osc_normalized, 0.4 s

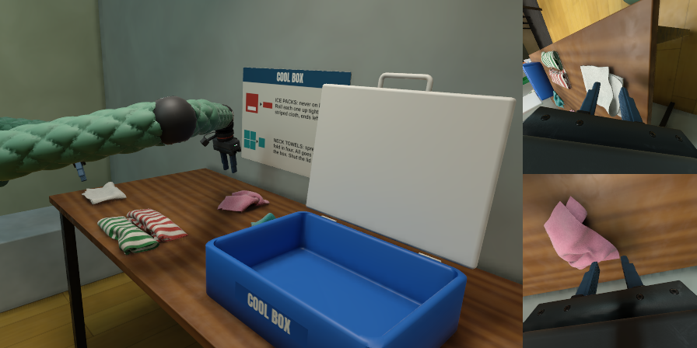R 978 -294 133, 21 0 -98, 10 99 2, 39. L 630 193 69, -14 -67 -73, 45 62 -64, 34. Camera -76 -1317 525, 74 61 -27, 64 -77 3

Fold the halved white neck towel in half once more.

[0.000, 0.000, 0.000, 0.000, 0.000, 0.000, 0.29, -0.083, -0.035, -0.043, 0.003, 0.272, 0.294, 0.43]
